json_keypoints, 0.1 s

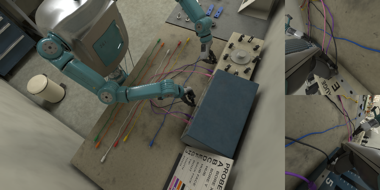R 677 -50 52, 70 -21 -68, 1 96 -28, 1, tips 15 35 124, 17 56 126, 7 45 63. L 676 254 52, 73 19 -65, 1 96 29, 0, tips 14 -35 125, 16 -57 126, 6 -45 63. Base. Camera 660 -356 821, -30 26 -92, 85 51 -13
{"right": {"points": [592.9, -24.7, 134.0, 677.0, -59.8, 55.3, 677.2, -39.9, 49.4], "thumb": [15.3, 35.0, 123.9], "index": [16.8, 56.4, 125.7], "middle": [6.7, 45.1, 62.9]}, "left": {"points": [588.1, 231.2, 130.0, 676.2, 263.5, 54.6, 676.0, 243.9, 48.7], "thumb": [13.8, -35.4, 124.6], "index": [16.2, -56.7, 126.5], "middle": [6.3, -45.1, 62.9]}, "base": [0.0, 0.0, 0.000]}

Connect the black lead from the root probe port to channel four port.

{"right": {"points": [600.7, -40.2, 135.7, 685.3, -62.9, 53.1, 685.5, -43.1, 50.3], "thumb": [18.2, 65.8, 108.9], "index": [21.9, 26.2, 109.7], "middle": [6.7, 45.1, 62.8]}, "left": {"points": [595.0, 246.4, 132.0, 683.8, 266.5, 53.2, 683.7, 246.7, 50.5], "thumb": [17.7, -68.8, 108.8], "index": [22.8, -22.8, 108.5], "middle": [6.3, -45.1, 62.7]}, "base": [0.1, 0.0, 0.000]}
